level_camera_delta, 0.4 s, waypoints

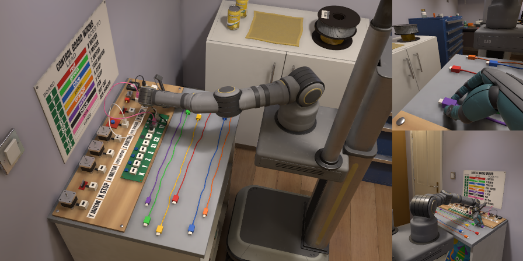R -36 1089 1166, 18 69 70, 97 0 -25, 3, tips 14 29 105, 13 52 105, 5 37 62. Base. Camera 1960, 0 74 68, 100 0 0

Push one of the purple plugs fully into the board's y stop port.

R500501500500499500497t500511496i502490496m500500495 B500501500
